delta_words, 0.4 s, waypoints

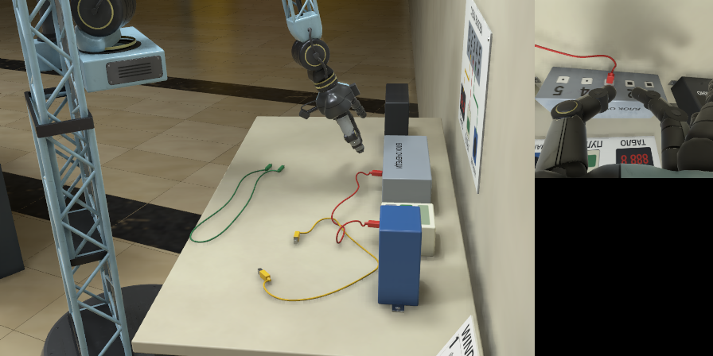R 208 669 1705, 43 90 4, 6 -8 100, 23, tips 0 -24 176, 30 125 157, 0 22 178, -30 124 157. Base. Camera 1579, -2 41 91, 100 5 0

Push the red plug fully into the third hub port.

R down 15 near 15 tipnear 6 cw 5 tipright 17 open 1t500500499r500500500 B500500500
